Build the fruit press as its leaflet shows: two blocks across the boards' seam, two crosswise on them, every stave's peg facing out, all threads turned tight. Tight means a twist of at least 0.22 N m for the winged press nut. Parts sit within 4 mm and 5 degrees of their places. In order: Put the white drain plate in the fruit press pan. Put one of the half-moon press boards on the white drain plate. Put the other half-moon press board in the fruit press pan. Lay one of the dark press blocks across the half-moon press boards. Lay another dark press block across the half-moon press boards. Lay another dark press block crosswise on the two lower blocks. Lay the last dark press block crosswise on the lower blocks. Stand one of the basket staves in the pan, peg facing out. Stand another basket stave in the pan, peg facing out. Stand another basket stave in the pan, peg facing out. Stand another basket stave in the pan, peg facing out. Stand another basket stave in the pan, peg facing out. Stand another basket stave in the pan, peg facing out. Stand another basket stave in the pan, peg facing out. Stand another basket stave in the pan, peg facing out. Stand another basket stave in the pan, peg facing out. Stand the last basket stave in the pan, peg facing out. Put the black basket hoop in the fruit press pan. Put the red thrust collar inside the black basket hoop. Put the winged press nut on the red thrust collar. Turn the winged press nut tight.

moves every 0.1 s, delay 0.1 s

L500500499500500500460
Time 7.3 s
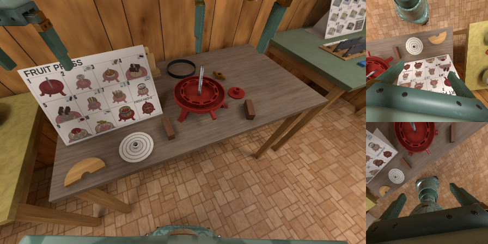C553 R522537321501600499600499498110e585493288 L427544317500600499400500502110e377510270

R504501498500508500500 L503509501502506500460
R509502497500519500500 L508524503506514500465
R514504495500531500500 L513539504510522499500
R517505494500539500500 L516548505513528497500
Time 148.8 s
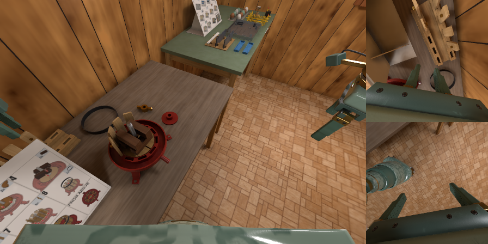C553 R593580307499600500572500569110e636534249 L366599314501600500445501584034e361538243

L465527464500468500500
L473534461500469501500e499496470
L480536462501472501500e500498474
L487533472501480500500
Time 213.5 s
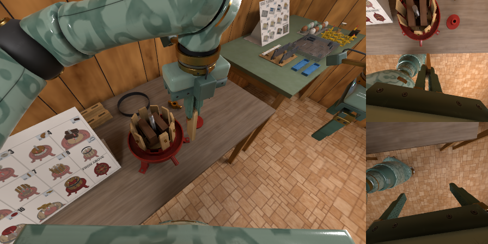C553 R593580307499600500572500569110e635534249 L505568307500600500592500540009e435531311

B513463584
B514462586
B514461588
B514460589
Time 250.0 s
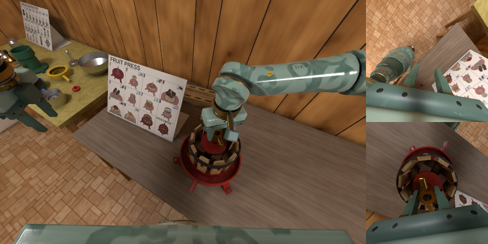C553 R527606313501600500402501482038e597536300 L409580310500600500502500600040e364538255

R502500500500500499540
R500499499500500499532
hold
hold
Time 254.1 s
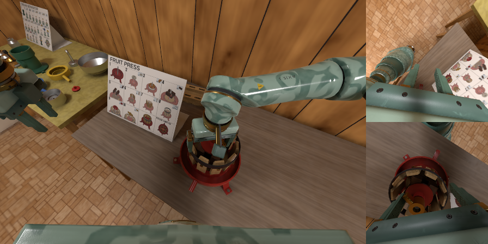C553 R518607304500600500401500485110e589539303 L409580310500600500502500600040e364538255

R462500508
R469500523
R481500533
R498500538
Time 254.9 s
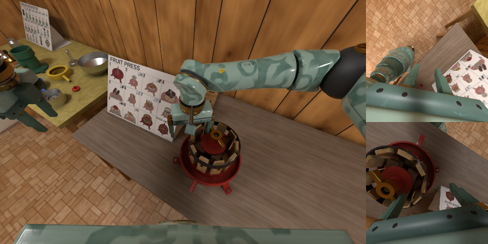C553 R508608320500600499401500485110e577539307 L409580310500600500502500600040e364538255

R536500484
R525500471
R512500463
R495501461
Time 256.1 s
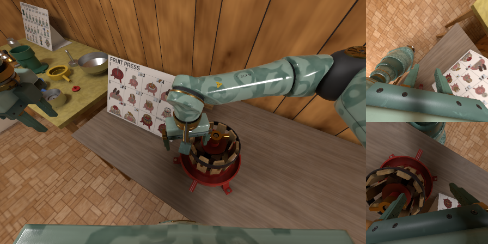C553 R502609309501600499401501485110e573541308 L409580310500600500502500600040e364538255

R526500546
R545500529
R557499505
R550499475
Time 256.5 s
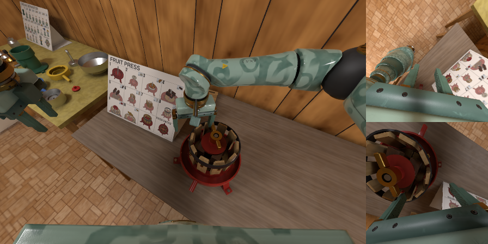C553 R512609326500600499401500485110e580539306 L409580310500600500502500600040e364538255

R534500456
R517500464
hold
hold
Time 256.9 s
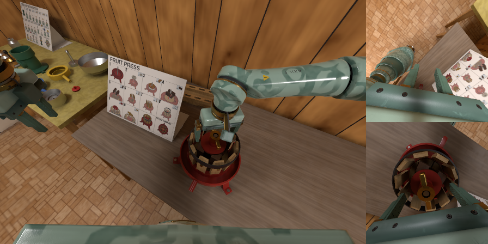C553 R527609314500600500401500485110e596539300 L409580310500600500502500600040e364538255

hold
R499501498500498500500
R499501498500497500460
R499501499500498500460
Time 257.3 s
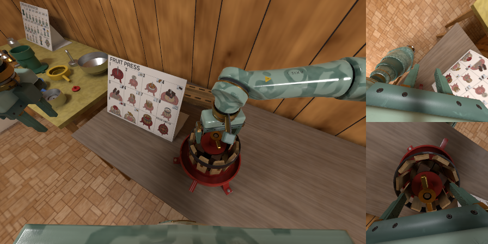C553 R527609313500600500401500484110e596539300 L409580310500600500502500600040e364538255

R500500500500500500460
R500500500500500500460
R500500499500500500460
R499500499500500500463
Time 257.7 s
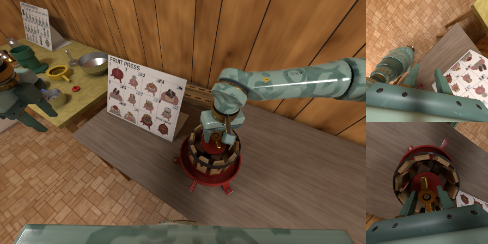C553 R527609313500600500402500482037e596539300 L409580310500600500502500600040e364538255

hold
hold
R499500499500521500500
R499500499500541500500
R499500499500551501500
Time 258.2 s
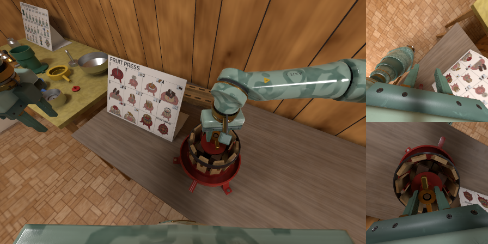C553 R527609313500600500400500501038e596539300 L409580310500600500502500600040e364538255

R500500499500552501500
R500500499500552501500
R500500499500551501500
R500500499500544501500
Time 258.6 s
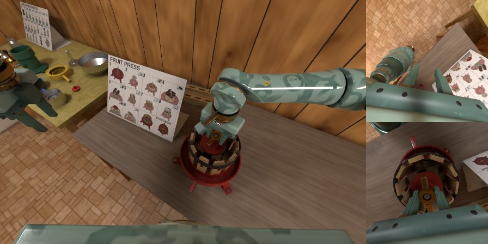C553 R527609313501600500427501568038e597545299 L409580310500600500502500600040e364538255

R500500499500537501500
R500500499500533501500
R500500499500533501500
R500500498500533501500
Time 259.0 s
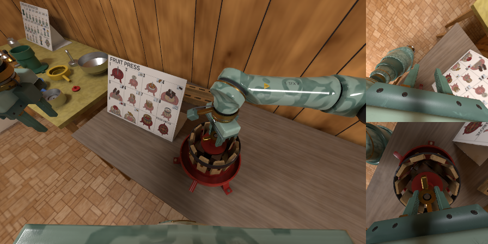C553 R527609313501600500471501596038e597550298 L409580310500600500502500600040e364538255

R500500499501531501500
R501500498500520501500
R501500498500510500500
hold
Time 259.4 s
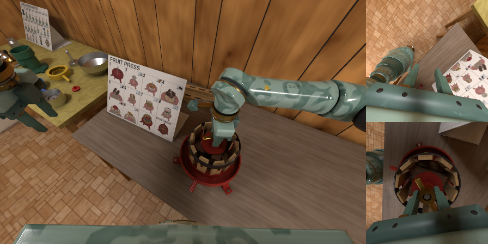C553 R527609313499600500504500600038e597553297 L409580310500600500502500600040e364538255

hold
R501500498500501500519
hold
hold
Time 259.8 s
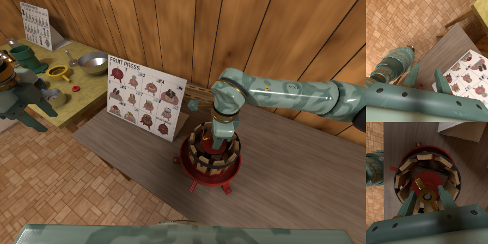C553 R527609313500600500506500600056e597554297 L409580310500600500502500600040e364538255

hold
hold
hold
R500486500
R500473499
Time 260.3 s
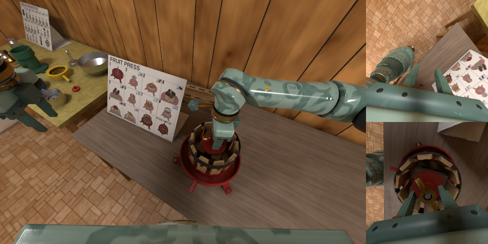C553 R527609313500600500507500600056e597554297 L409580310500600500502500600040e364538255

R504462495
R509459490
R516458484
R521459479500499500524
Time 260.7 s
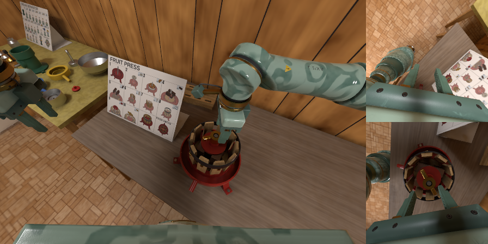C553 R529594311500600500507500600056e600546297 L409580310500600500502500600040e364538255

R524462476
R525466475
R523476477499500500500
R518487482e518490485
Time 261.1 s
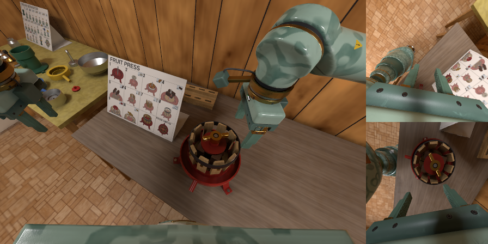C553 R539579301500600501506499600080e609537292 L409580310500600500502500600040e364538255

R511495489
hold
hold
hold
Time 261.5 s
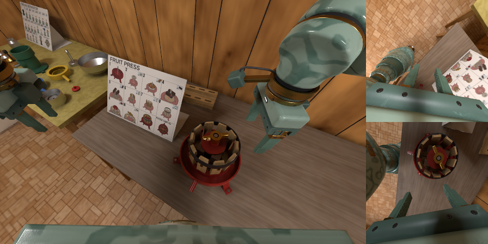C553 R543577297500600500506500600080e614535287 L409580310500600500502500600040e364538255

hold
hold
hold
hold
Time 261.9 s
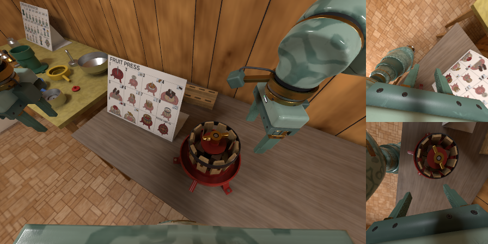C553 R543577297500600500506500600080e613535287 L409580310500600500502500600040e364538255

hold
hold
hold
hold
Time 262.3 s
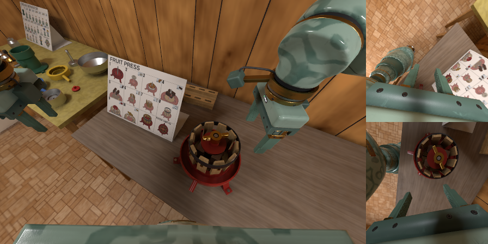C553 R543577297500600500506500600080e613535287 L409580310500600500502500600040e364538255

done
